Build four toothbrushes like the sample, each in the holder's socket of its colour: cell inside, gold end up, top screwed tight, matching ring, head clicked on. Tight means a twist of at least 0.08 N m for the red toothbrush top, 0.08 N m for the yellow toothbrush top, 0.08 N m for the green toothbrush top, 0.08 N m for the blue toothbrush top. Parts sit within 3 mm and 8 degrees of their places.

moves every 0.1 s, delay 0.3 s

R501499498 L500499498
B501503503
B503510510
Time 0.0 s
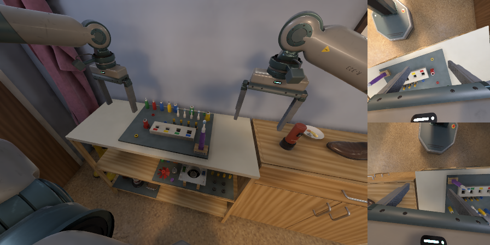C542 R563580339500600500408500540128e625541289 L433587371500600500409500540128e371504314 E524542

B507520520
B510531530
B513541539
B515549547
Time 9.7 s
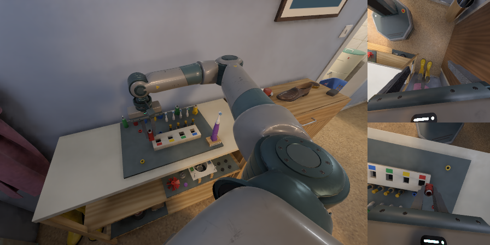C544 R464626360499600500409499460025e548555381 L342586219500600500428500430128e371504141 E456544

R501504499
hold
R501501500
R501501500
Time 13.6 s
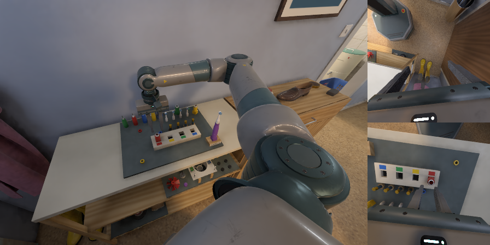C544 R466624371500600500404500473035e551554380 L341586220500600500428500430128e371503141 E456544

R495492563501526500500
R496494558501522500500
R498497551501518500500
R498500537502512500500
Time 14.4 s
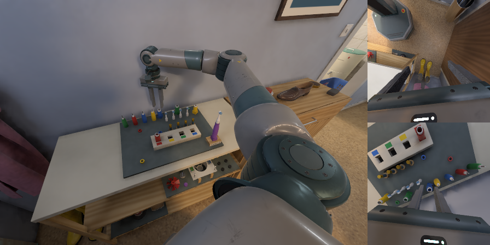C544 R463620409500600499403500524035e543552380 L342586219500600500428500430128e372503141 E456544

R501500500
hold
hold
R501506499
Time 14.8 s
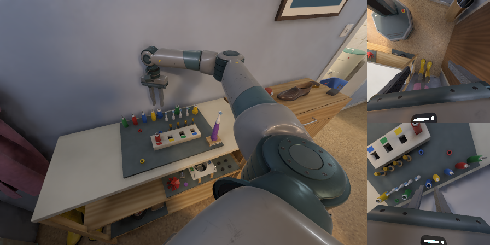C544 R463621411500600500403500525035e542552381 L342586219500600500428500430128e372504141 E456544

R501513499
R501527499
R501536499
R501539499
R501533499
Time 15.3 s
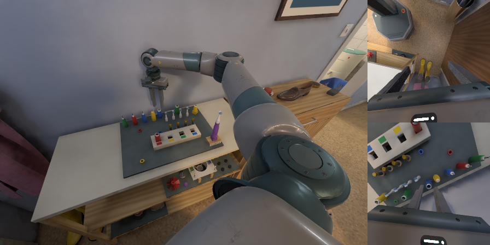C544 R463625411500600500403500525035e542554381 L342586219500600500428500430128e372504141 E456544

R501522499
R501512499
hold
hold
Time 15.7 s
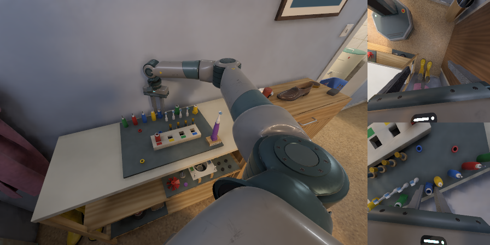C544 R463637411500600500403500525035e542560380 L342586219500600500428500430128e372503141 E456544

hold
R501500499500500500465
hold
hold
hold
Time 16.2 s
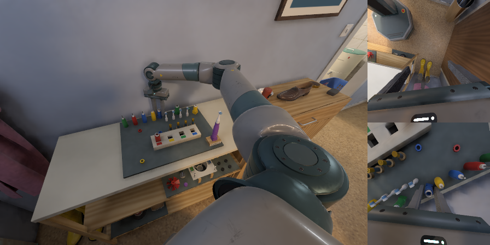C544 R463638411500600500403500525035e542560380 L342586219500600500428500430128e372504141 E456544

R501495500
R501489500
R502475499500498501500
R504460497500496500500
R510447493500492500500e511474501 Le498499503
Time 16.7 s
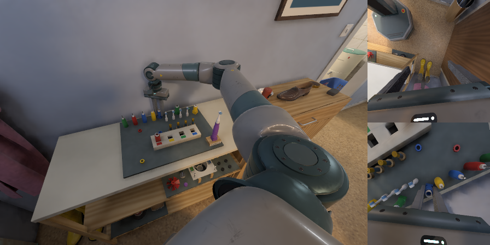C544 R463638411500600500403500525025e542560380 L342586219500600500428500430128e372504141 E456544

R517441488500489500500
R528445481500485500500
R539456474499482500500
R548471467499480499500
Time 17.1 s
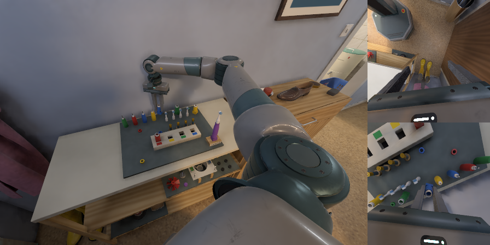C544 R465625410500600500402500519025e546552380 L342586219500600500428500430128e372504140 E456544

R554485463499478499500
R556499462499478499500
R556510462499477499500
R555519462499479500500
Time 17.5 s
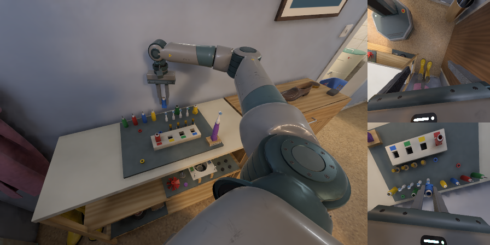C544 R477611401499600501400499498025e563548378 L342586219500600500428500430128e371504141 E456544

R553525463499480500500
R550528465499484500500e550507478
R544530469499487499500e540505480
R534529476499491499500
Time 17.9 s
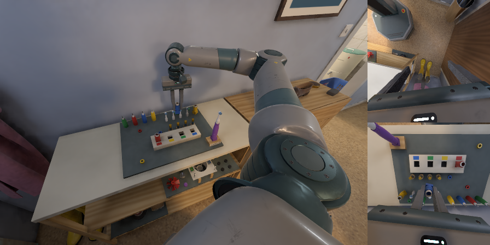C544 R496614389500600501404500473025e583551372 L341586220500600500428500430128e371504141 E456544

R522526484
R512519491499498500500
R505511496
R502506498
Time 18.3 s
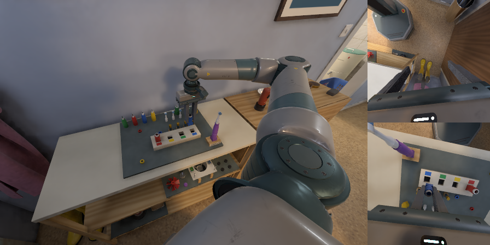C544 R510625379500600500409500459025e594553366 L341586220500600500428500430128e371504141 E456544

R501503499
R500502499
hold
hold
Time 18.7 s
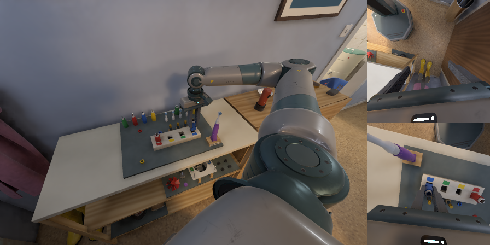C544 R512629378500600500409500458025e596554365 L341586220500600500428500430128e371504141 E456544

R501500500
hold
hold
hold
R501501499
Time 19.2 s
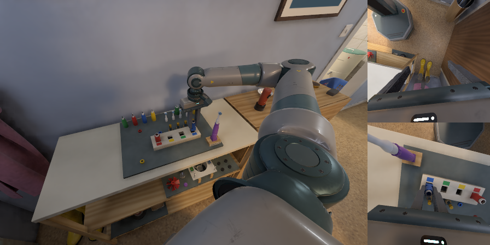C544 R512630378500600500409500458025e596554365 L341586220500600500428500430128e371504141 E456544

R501504499
R501505499
R501505499
R501504499
R501504499
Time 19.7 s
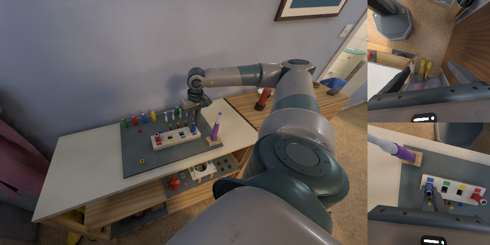C544 R512631378500600500409500458025e596554365 L341586220500600500428500430128e371504141 E456544

R501504499
R501503499
hold
hold
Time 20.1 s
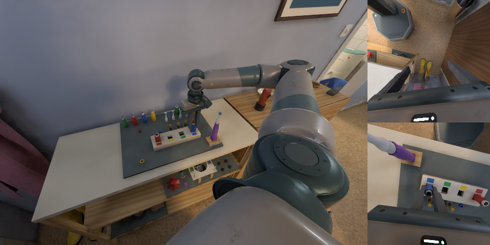C544 R512632378500600500409500458025e596555365 L341586220500600500428500430128e371504141 E456544

R501500499
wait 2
R501503499
R501506499
R501509499
R501508499500500500515
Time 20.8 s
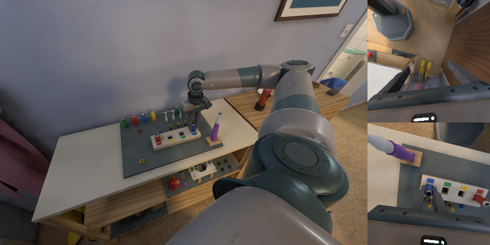C544 R512633378500600500409500458025e596555365 L341586220500600500428500430128e371504141 E456544

R501505499
hold
hold
R500498500
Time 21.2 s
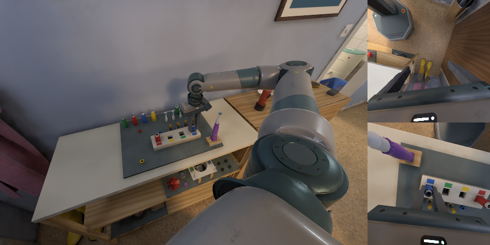C544 R512636377500600500409500458039e596556365 L341586220500600500428500430128e371504141 E456544

R500492500
R500484500
R501472501
R502465504
R503467516500501500500
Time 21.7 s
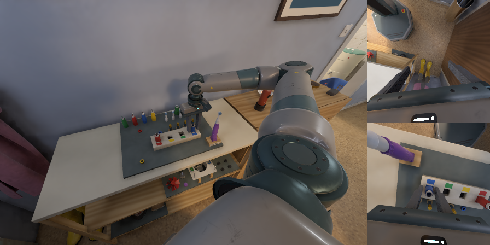C544 R512635378500600500409500458040e596555365 L341586220500600500428500430128e371504141 E456544

R505475532
R507485549500503499500
R508492560500503500500
R509497566500504500500e486498509
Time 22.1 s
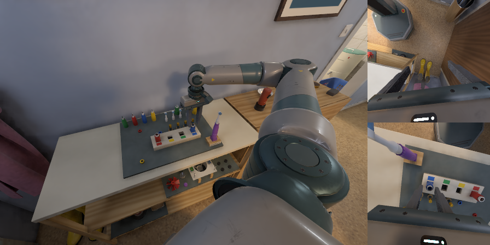C544 R513625381500600500409500458040e596553365 L341586220500600500428500430128e371504141 E456544

R510500567501504500500e482497511
R509502563
R508504557502503499500
R506506543
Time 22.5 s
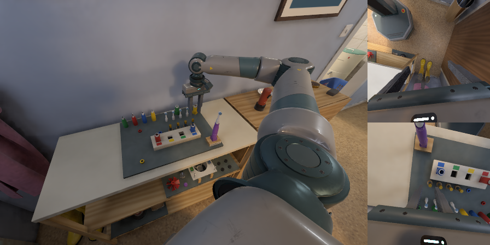C544 R515622401500600499408499462040e592552367 L341586220500600500428500430128e371504141 E456544

R505507529
R503507515
R502505506501500500500
hold
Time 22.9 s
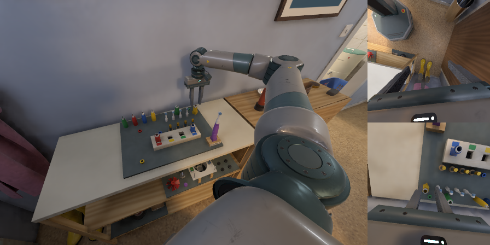C544 R517624419500600499406500465040e586553370 L341586220500600500428500430128e371504141 E456544

hold
hold
hold
hold
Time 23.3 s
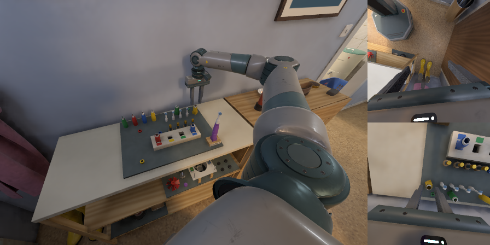C544 R518626422500600500406500465040e585553371 L341586220500600500428500430128e371504141 E456544

R500499499
R499499498
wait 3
R500504499
R500510499
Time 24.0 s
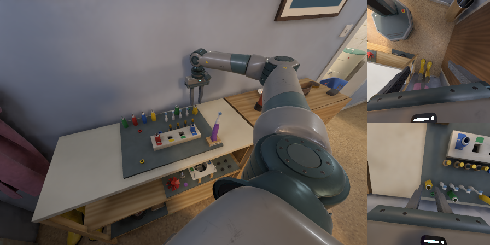C544 R518626422500600500406500465040e585553371 L341586220500600500428500430128e371504141 E456544

R500520499
R500527499
R500528499
R501524499
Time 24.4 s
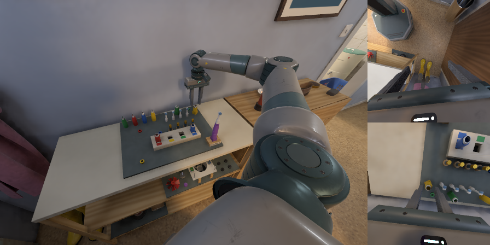C544 R517629422500600500406500465040e585554371 L341586220500600500428500430128e371504141 E456544

R501515499
R501508499
R500503499
hold
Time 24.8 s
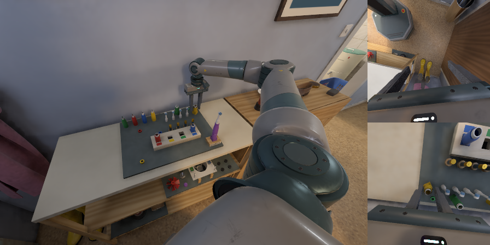C544 R517638422500600500406500465040e584557371 L341586220500600500428500430128e371504141 E456544

hold
R500499499500500500460
hold
hold
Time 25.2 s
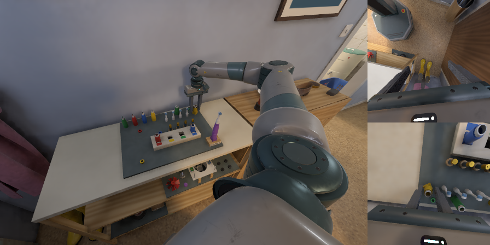C544 R517639422500600500406500465040e584557371 L341586220500600500428500430128e371504141 E456544

hold
R501497499
R501492499
R501485497500501500500
R500474489500503500500
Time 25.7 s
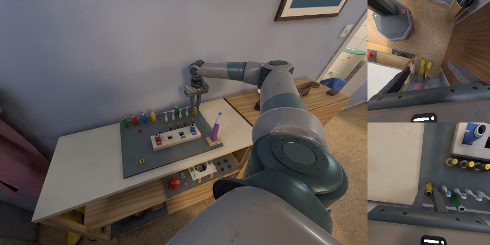C544 R517639422500600500406500465024e584557371 L341586220500600500428500430128e371504141 E456544

R498466479500505500500
R495465464500508500500
R491470451500510500500
R486478443499513500500
